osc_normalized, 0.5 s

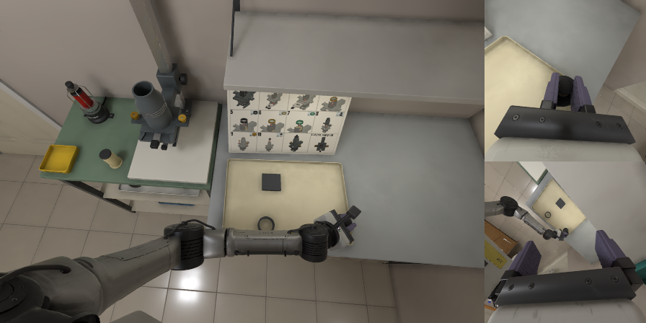R 553 18 711, 6 15 -99, 97 -23 2, 94. L 444 -218 114, 65 -55 -52, -65 -76 0, 23. Base. Head 24 66. Camera 214 24 816, 37 17 -91, 41 -91 0

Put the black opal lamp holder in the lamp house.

[0.000, 0.000, 0.000, 0.000, 0.000, 0.000, -1.00, 0.003, 0.004, 0.439, 0.000, 0.000, 0.007, 0.99, 0.000, 0.000, 0.000, 0.000, 0.000]
